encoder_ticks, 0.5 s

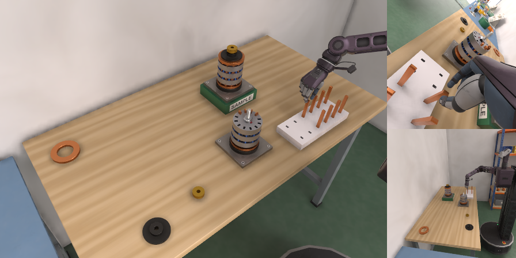R joints 88 55 -109 88 128 -53 -76, 479 -196 123, 1 1 -100, 2 100 1, 9, tips 13 24 104, 13 55 105, 5 36 62, -8 34 55, -18 33 50. Torso joints 720. Base. Camera 19 681 891, 56 -42 -72, -60 -80 0
3045,2678,812,3046,3508,1442,1184,9,13,24,104,13,55,105,5,36,62,-8,34,55,-18,33,50,720,0,0,2048

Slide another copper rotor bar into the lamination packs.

3025,2669,815,3031,3506,1446,1169,9,13,23,104,13,55,105,5,36,63,-8,34,55,-18,33,50,720,0,0,2048
